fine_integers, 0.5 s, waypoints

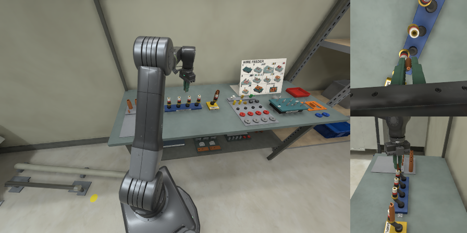R 479 -452 186, 0 1 -100, 100 5 0, 11. Base. Camera -98 -42 620, 62 -35 -70, -49 -87 0
47950,-45211,18635,-21652,-22718,-87,1062,0,0,0

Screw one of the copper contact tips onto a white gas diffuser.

44002,-54113,16422,-16949,-26426,-34,0,1,6,1
